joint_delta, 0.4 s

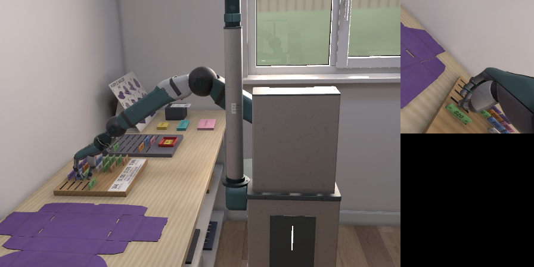R joints -87 50 73 13 -4, 92 740 72, 5 13 -99, 1 99 13, 9, tips 15 35 125, 24 59 125, 6 58 126. Torso joints 532. Base. Camera -1303 97 698, 94 14 -31, 13 -99 -4

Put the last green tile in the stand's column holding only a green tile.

R475534444498536500t500500500i500500500m500500500 B500500500
